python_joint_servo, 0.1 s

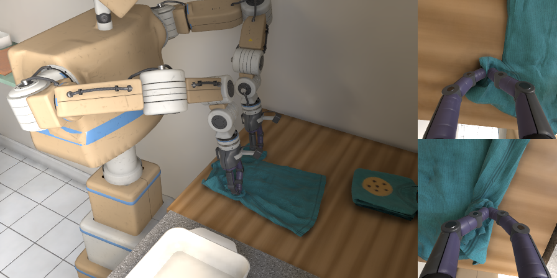R joints 104 -11 -116 83 -64 5 -88, 406 -11 934, 20 1 -98, 5 -100 0, 0, tips 0 -4 146, 0 5 148. L joints 104 23 -119 112 -64 -9 -90, 395 199 918, 21 1 -98, 5 -100 0, 0, tips 0 7 147, 0 -9 148. Torso joints 543. Base. Camera 693 -827 1720, -34 74 -58, 91 42 0
right.servo_j([1.822, -0.199, -2.018, 1.451, -1.112, 0.081, -1.531])
right.gripper.move(0.000)
right.move_thumb(0.000, -0.004, 0.146)
right.move_index(0.000, 0.005, 0.148)
left.servo_j([1.813, 0.402, -2.072, 1.957, -1.114, -0.164, -1.578])
left.gripper.move(0.000)
left.move_thumb(0.000, 0.007, 0.147)
left.move_index(0.000, -0.009, 0.148)
torso.move(0.543)
base.move(0.000, 0.000, 0.000)

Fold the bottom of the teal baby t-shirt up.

right.move_thumb(0.000, 0.028, 0.122)
right.move_index(0.000, -0.042, 0.106)
left.servo_j([1.808, 0.401, -2.074, 1.954, -1.110, -0.167, -1.581])
left.move_thumb(0.000, -0.028, 0.122)
left.move_index(0.000, 0.039, 0.108)
